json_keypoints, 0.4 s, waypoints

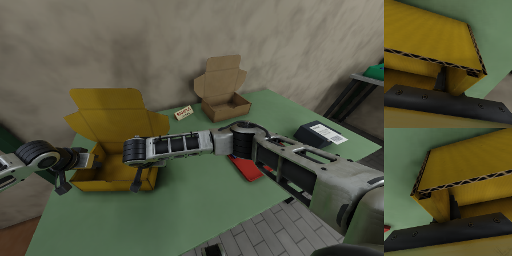R 439 62 803, 42 -8 -90, 19 98 0, 9. L 485 302 803, 44 -7 -90, 17 99 0, 12. Base. Head -12 41. Camera 119 -19 1254, 74 -15 -66, -21 -98 0
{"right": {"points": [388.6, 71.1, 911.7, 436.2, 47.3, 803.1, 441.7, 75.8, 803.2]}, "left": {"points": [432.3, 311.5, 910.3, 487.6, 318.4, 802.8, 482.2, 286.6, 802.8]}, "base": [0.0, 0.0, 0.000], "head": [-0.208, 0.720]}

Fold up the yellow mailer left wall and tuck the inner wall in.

{"right": {"points": [389.8, 72.0, 909.7, 438.2, 52.5, 801.1, 442.0, 72.2, 801.2]}, "left": {"points": [427.3, 313.1, 879.7, 485.4, 319.8, 773.7, 480.3, 288.0, 773.8]}, "base": [0.0, -0.1, 0.000], "head": [-0.211, 0.720]}
